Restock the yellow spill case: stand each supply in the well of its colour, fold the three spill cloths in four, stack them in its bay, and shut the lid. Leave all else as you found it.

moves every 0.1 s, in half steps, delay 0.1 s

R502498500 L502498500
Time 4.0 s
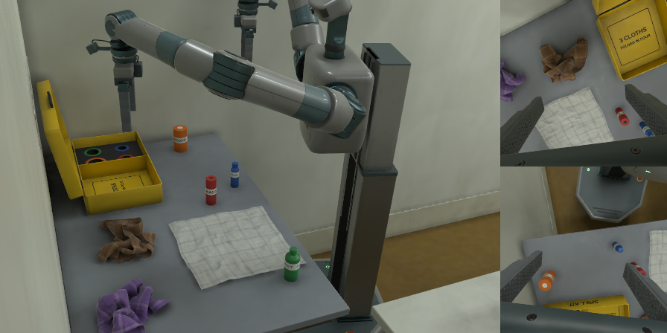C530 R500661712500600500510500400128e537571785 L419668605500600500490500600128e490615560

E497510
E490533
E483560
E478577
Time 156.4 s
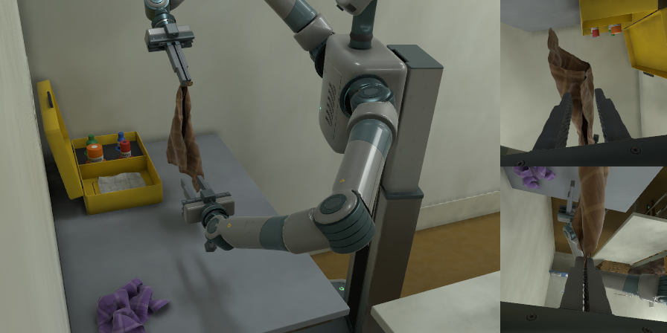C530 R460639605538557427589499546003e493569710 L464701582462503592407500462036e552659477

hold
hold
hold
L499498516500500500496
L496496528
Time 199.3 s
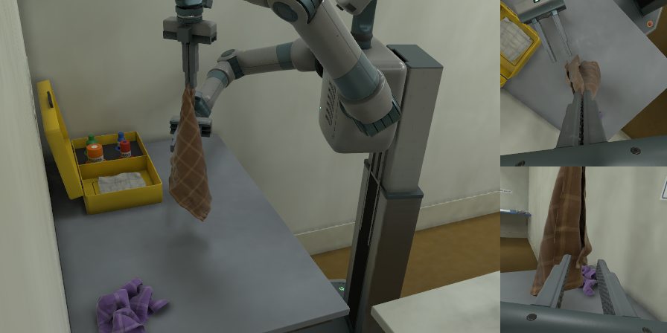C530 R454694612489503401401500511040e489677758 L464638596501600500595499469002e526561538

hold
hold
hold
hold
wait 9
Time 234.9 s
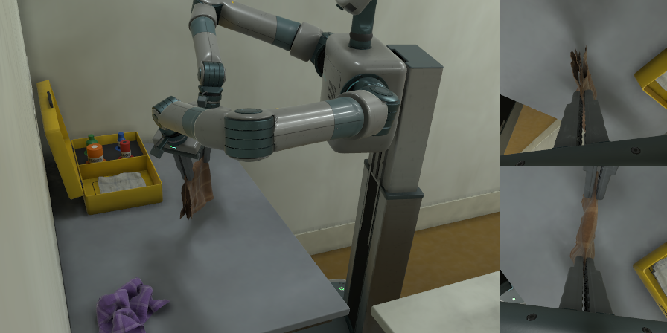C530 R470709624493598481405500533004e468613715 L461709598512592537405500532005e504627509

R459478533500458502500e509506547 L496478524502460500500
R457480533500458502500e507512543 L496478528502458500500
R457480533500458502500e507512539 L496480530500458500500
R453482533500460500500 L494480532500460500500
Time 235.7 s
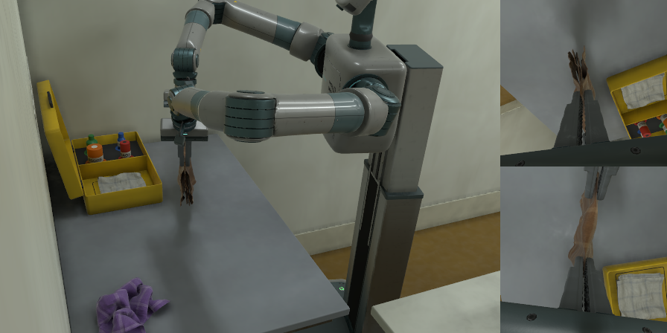C530 R453703636500598479401497488004e471615730 L456702608493592538401498488005e504618511

R417488568497484518500 L431486569495484518500
R413492568497486518500 L427492569497486518500
R411494566495488518500e517518547 L425494569497488518500
R411496564495488518500 L425494567497488518500
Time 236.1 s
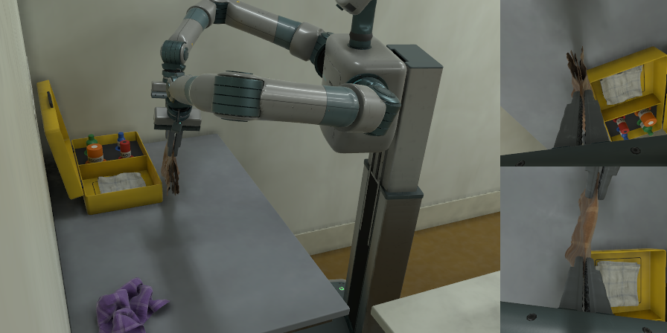C530 R439702646494597476403488479004e474618739 L445701620482592535403489479005e497613523

R411496564497488518500 L425494567497488518500
R413496564497488518500 L425494567497486518500
R413496564497488518500 L423496567497486518500
R411496562497488518500 L423498565497486518500e467496596
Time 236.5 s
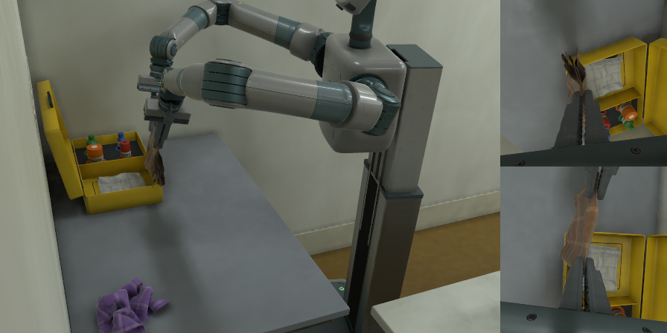C530 R424701657486595473406479472004e477621746 L432700631471591531406479472005e490611537

R408498555497488520500 L419500560495486520500e469500596
R404500549495486520500 L418500552494486522500
R399502537494490522500 L411502540494488522500
R398506525495492520500 L406506527494492522500
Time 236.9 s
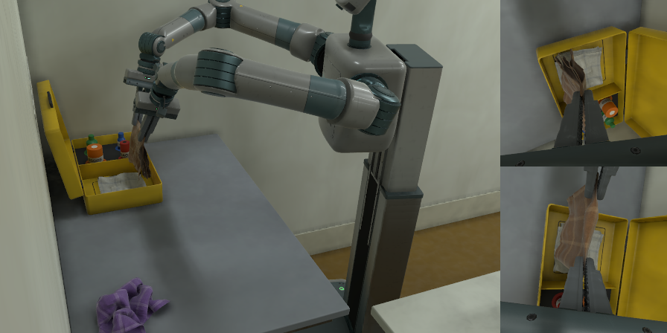C530 R409701666479593469411469466004e479625751 L418701641459588525411469466005e485610552

R397510509495496520500e480528470 L401512511495496520500
R404512497495498520500 L404514497495498518500
R430508493 L432510491495500514500
R464502495497502510500
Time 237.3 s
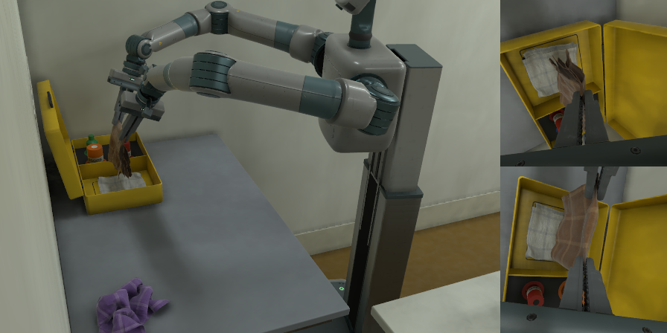C530 R392704668471589465416459465004e476630748 L402703643450584521416459465005e482615562

hold
L502496498
hold
hold
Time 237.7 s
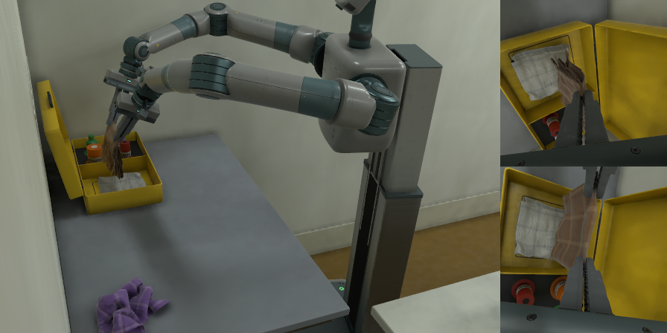C530 R389704668468588465417456466004e476631747 L399703643448583521417456466005e481617564

hold
hold
R504498494 L502498494
R505496492
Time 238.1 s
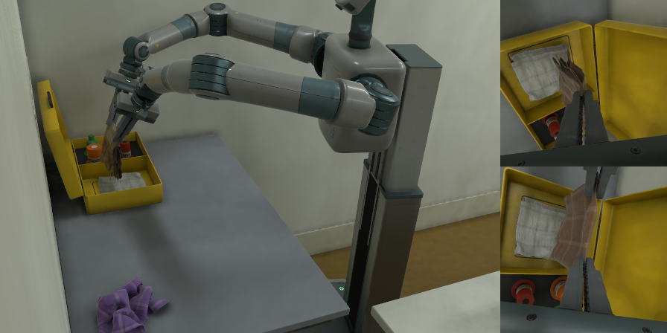C530 R389704668468588465417456466004e475631746 L399703643448583521417457466005e481617564

L502498494
hold
R502498498
hold
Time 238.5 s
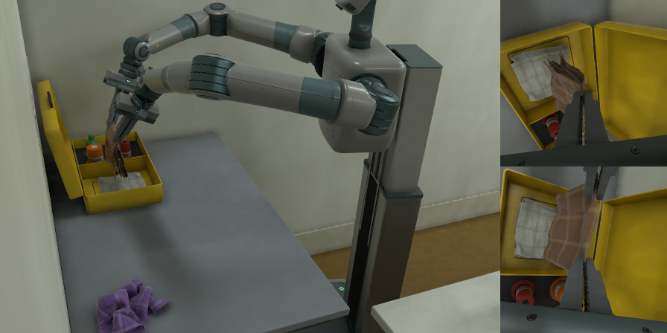C530 R389704667468588465417456466004e475631746 L399703642448583521417457466005e481617563

L504498498
hold
R500498496 L500498496
R475504490498500506500 L475504488498500506500
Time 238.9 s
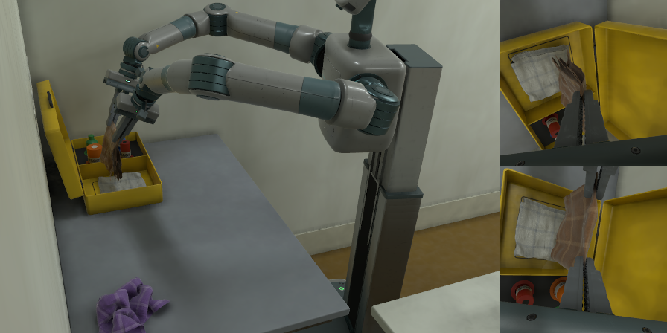C530 R389704668468588465417456466004e475631746 L399703642448583521417457466005e481617563

R441510482495500512500 L443512480495500512500e490530521
R416520474493500518500 L418522474493500518500e488542531
R406530471493500520500 L408530471492500522500e485550537
R422548476495500518500 L422548476495500518500
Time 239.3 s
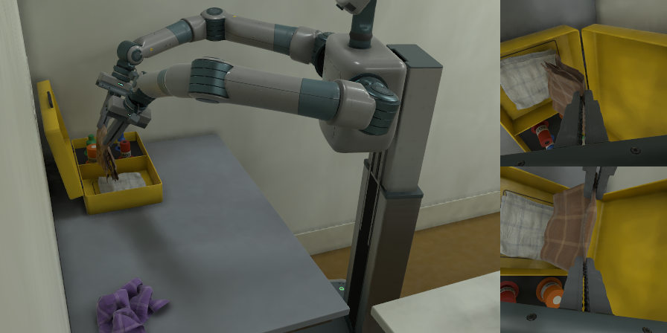C530 R379706665464585462419451467004e473634742 L390706639444580519419451467005e480620565

R443564482 L445564482
R469570488 L471568488
R486560493 L486560493
R496538496 L496538496
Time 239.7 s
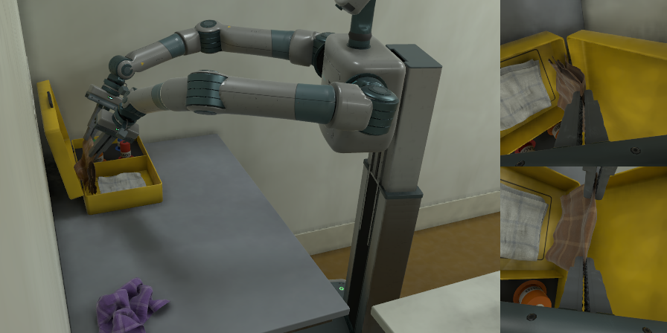C530 R370717662459582461422446468004e469643734 L380716637439577517422446468005e478630570

hold
hold
hold
L504498496
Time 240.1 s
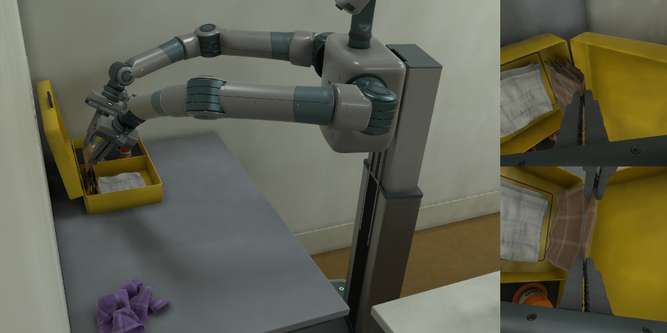C530 R369721662458582461423445468004e469646733 L379720637439577517423445468005e478634570

hold
R504496498
R506496500 L506496498
hold
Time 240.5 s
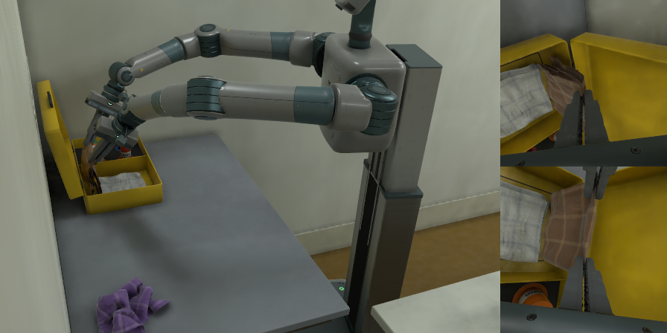C530 R369721662458582461422445468004e469647732 L379720637439577517422446468005e478634570

hold
hold
R502496498
hold
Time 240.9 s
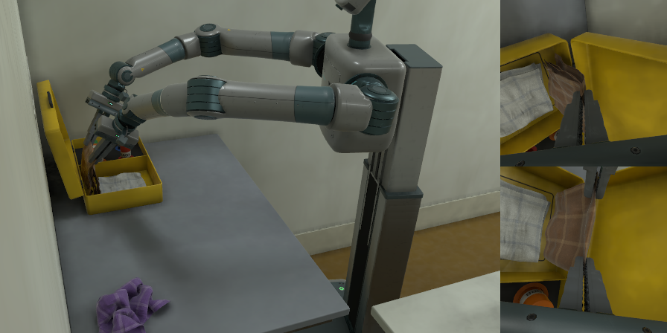C530 R369721662458582461423445468004e469646733 L380720637439577517422445468005e478634570

hold
hold
hold
hold
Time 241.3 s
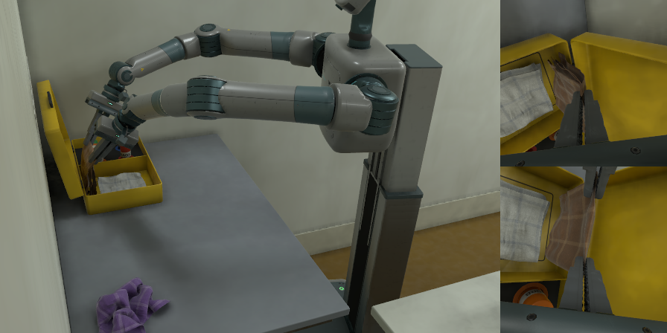C530 R369720662458582461422445468004e469646733 L380720637439577517422446468005e478634570

hold
hold
hold
hold
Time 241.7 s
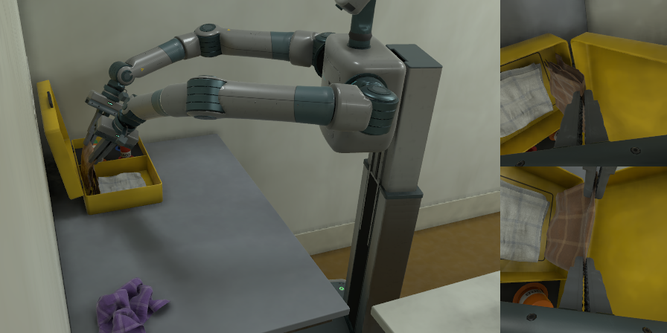C530 R369720662458582461422445468004e469646733 L380720637439577517422446468005e478634570

hold
hold
hold
hold
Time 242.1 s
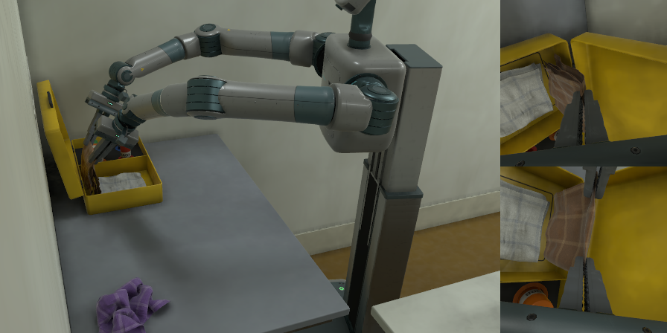C530 R369720662458582461423445468004e469646733 L380720637439577517422446468005e478634570

hold
hold
R504500498 L504500498
R508510501500500498500 L508510499500500498500
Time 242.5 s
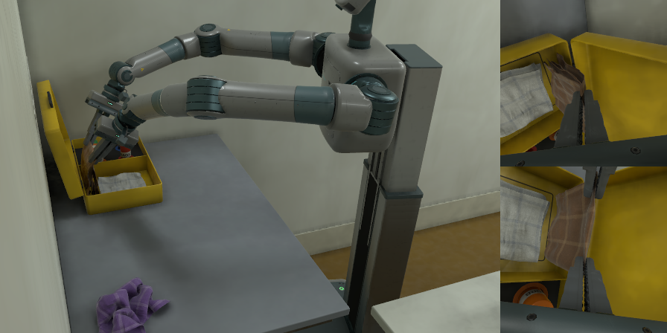C530 R369720662458582461422445468004e469646733 L380720637439577517422446468005e478634570

R512524503502500496500 L512524501500500496500
R522536506503500492500 L522536506503500492500
R529542508505500488500 L529544508505500488500
R543538513507500482500 L543540513507500482500
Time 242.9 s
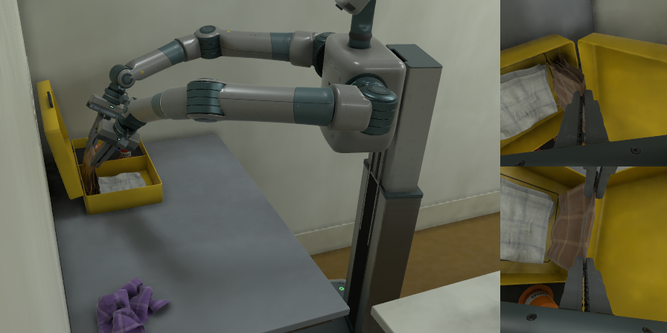C530 R371725663461583461421448468004e469648733 L381724637441579518421448468005e478636571

R551532518510500479500 L551534518510500479500
R557530520512500477500 L557528520510500477500
R557530520510500477500 L557530520510500477500
R555534520510500477500 L555534518510500477500
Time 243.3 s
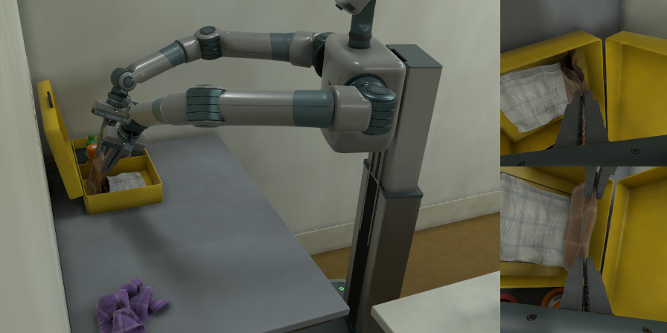C530 R379731666471589466416459465004e469649733 L389730640451584522416459465005e478639570

R551538520510500479500 L551538518510500479500
R549542518510500479500 L549542516510500479500
R547544515510500479500 L547544515509500481500
R547544515510500479500 L545544515507500480500
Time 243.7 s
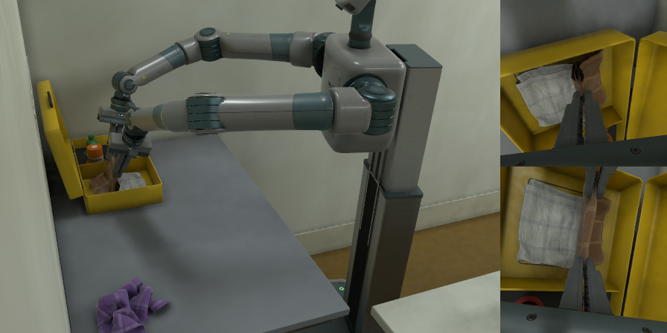C530 R387738669482594470411472464004e469650733 L397737643461588526411472464005e478644568

R545544515509500481500 L545546515507500480500
R545544515509500481500 L545544515508500478500
R545544517507500480500 L547546515510500479500
R547544517508500478500 L545544517510500479500
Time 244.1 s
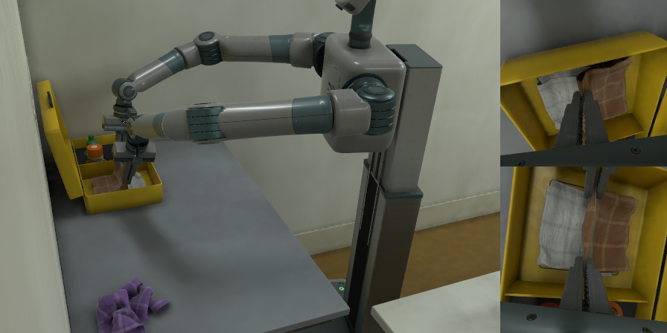C530 R394745672493597475409484463004e469653731 L404745646472591530409484463005e478650569

R547544517508500478500e496524472 L547546515509500481500
R547542515509500481500 L547542517507500482500
R547540515507500484500 L547540515507500484500
R541532513505500490500 L543532513
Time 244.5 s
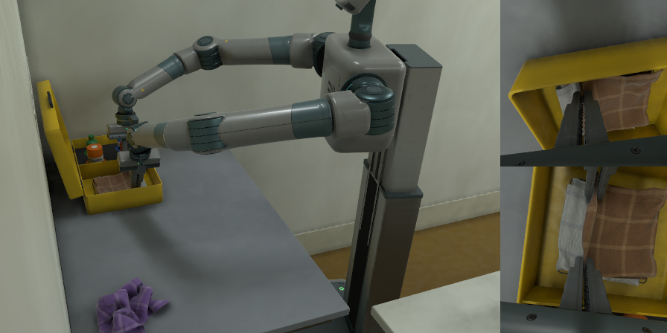C530 R401753675504598479407496462004e468656728 L411753649482592535408496462005e479658569

R533522512 L533522510
R522512508 L522512506
hold
hold
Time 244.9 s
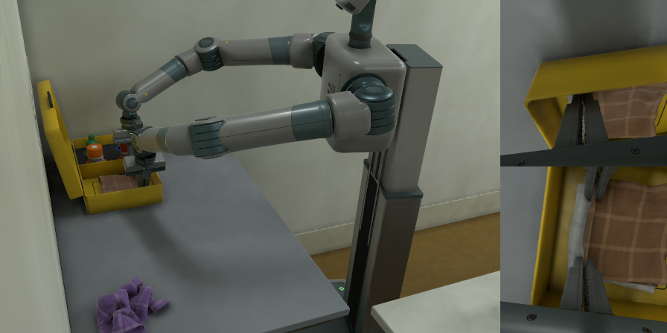C530 R406757677507598480407499462004e469658730 L416756651485592536408500462005e479661569

hold
hold
hold
R504500500500500500532 L504500500500500500531
hold
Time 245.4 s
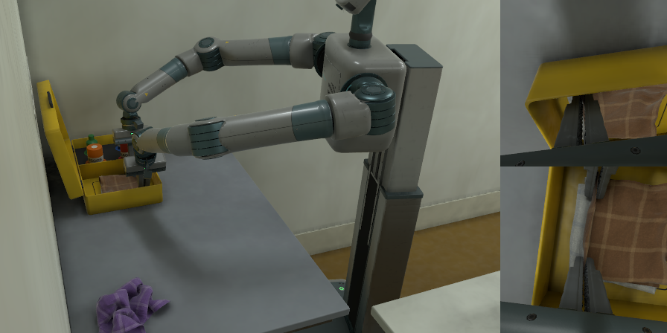C530 R406757677507598480407499462006e469658730 L416757651485592536408500462005e479661569

hold
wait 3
R502496498
hold
L504498498
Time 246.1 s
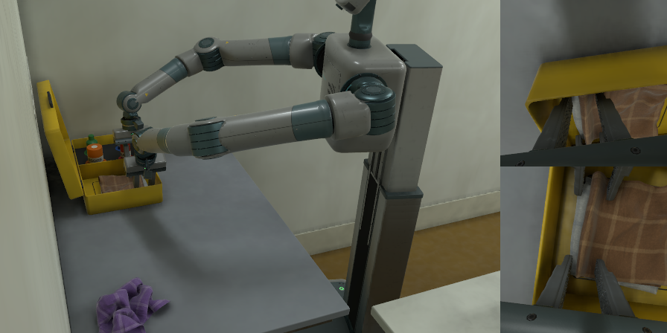C530 R406757677507598480407499462036e469658731 L416757651485592536408500462036e479661569

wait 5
L502496500
hold
hold
hold
hold
R502474498 L502474498
R502450498 L502446496e494464494
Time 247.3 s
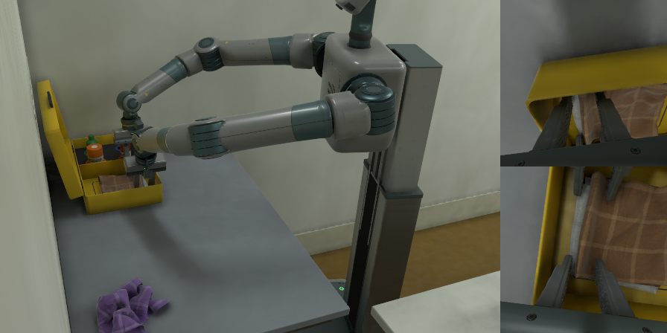C530 R406757677507598480407499462036e469658731 L416757651485592536408500462036e479661569

R500420500 L502412494
R502404500 L503392490
R504394498 L505382482
R510394495 L508386469498502498500
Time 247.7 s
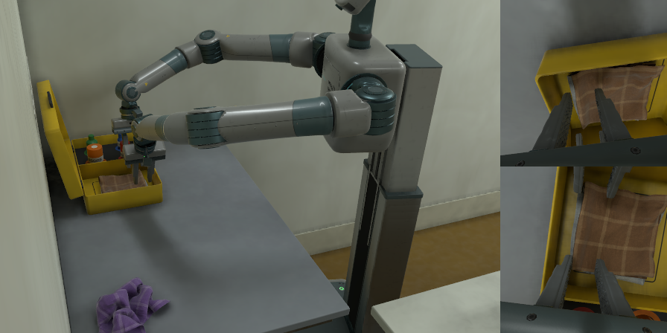C530 R406745677507598480407499462036e470652733 L416743651485592536408499462036e478652566

R521402489494500496500 L516406445492508497500
R533416482486498493500e506466523 L522432421486518497500
R544432475477500488500 L527456400482524497500
R552444470471500488500 L530472386480526497500e514468441
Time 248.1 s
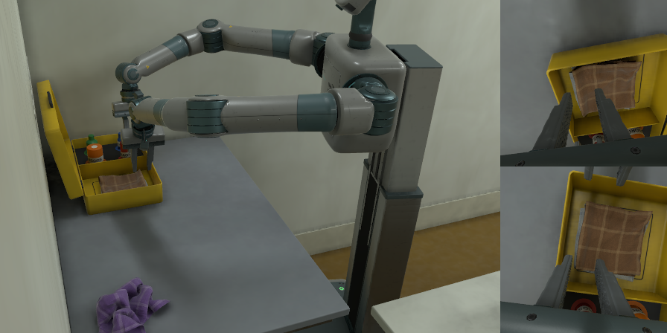C530 R409730675509597476407499462036e471644738 L418729642487594532406498467036e479641559

R561452464467500486500 L531480378480526497500
R567456463465500485500 L533484376480526497500
R569460463463500485500 L533484376478526496500
R569460461463500485500 L531484376478526496500
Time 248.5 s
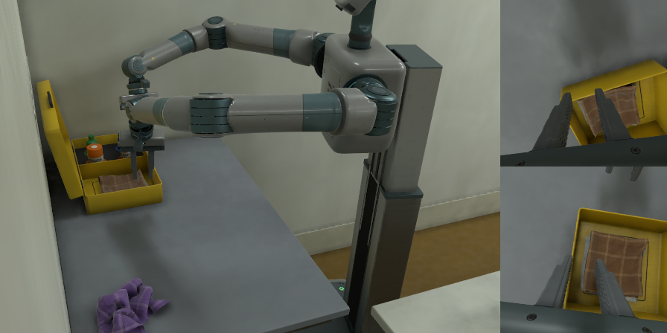C530 R418722670516590459407500462036e475643746 L423725622493597523402497482036e482635547

R567460459463498485500 L531484376478528496500
R563460456465500485500 L529482376478528496500
R557464456465500485500 L529484374478528496500e524478450
R554466454463500485500 L529486374478526496500e523476454
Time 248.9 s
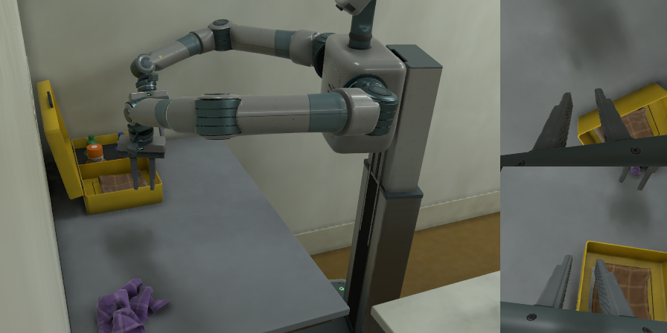C530 R429716663523578442407499462036e479648754 L427723602497599512400497498036e486631537

R547468457463500485500 L527488374480528499500e528480448
R541470457463500485500 L527492376482530499500e530486446
R535472456465500485500 L523492375486532499500e534492440
R533474456465500485500 L521494375490532499500e539496437
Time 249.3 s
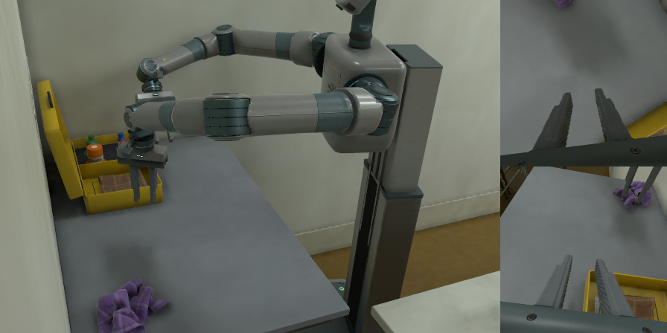C530 R436711656529562427407499463036e483654758 L431721581499600501401499515036e491626527

R531474454463500485500 L519496377494534502500
R529476454463500485500 L519500377494536502500
R527476454463500485500 L519502377494536504500
R525476454465500485500 L517502377494536502500
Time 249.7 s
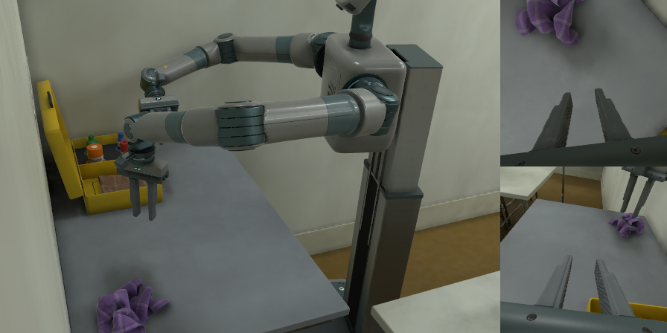C530 R441707649533544416407499463036e484661758 L434721561498600498406499534036e499626515

R525476454465500485500 L517502377494536502500
R525476454465500485500 L517502379494538502500e550506445
R525476456463500485500 L517504379494538502500e552506448
R523476458465500485500 L515504383496536504500e550506451
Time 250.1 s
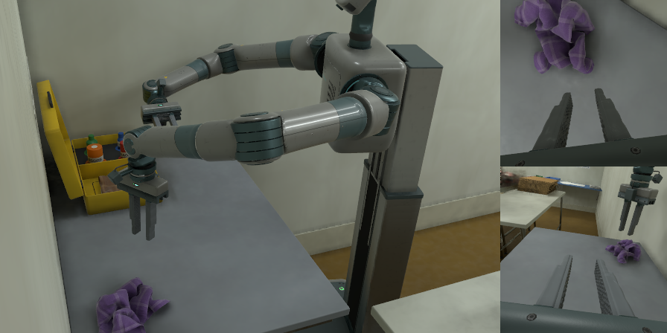C530 R445704641536524410407500463036e485671756 L437722541496600495415499553036e508627504

R521478465469500488500 L513502401496530502500e541512461
R516484473477500490500 L512502425496522502500e530510472
R511490485 L507500456
R506494494492500497500 L504500478498506500500
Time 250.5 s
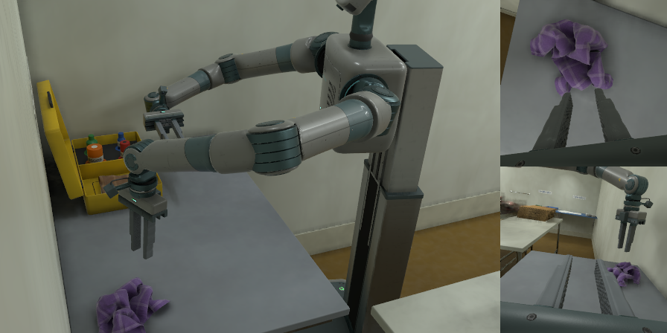C530 R448701636537506407407500463036e486679753 L439722525494600494425499567036e516628496

hold
L502498500
hold
hold
hold
